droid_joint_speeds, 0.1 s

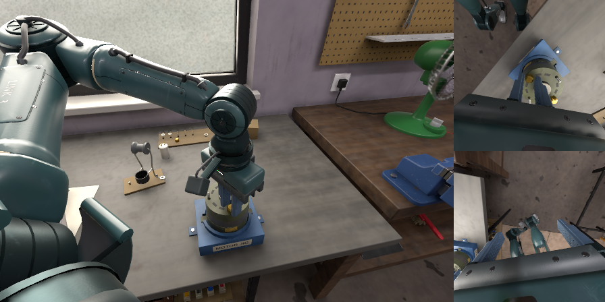R joints 110 65 -85 122 -71 104 -98, 351 -261 233, 1 0 -100, -37 -93 0, 110. L joints 120 53 -114 134 103 -78 63, 319 183 137, 1 -1 -100, 23 97 0, 21. Torso joints 382. Base. Camera 101 48 473, 66 44 -61, 55 -83 0

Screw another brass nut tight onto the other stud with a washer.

[0.00, -0.02, 0.00, 0.00, 0.00, 0.00, 0.02, 0.00, 0.05, 0.01, -0.05, 0.01, 0.01, 0.01, 2.14, 0.81, 0.001, 0.000, 0.000, 0.00]
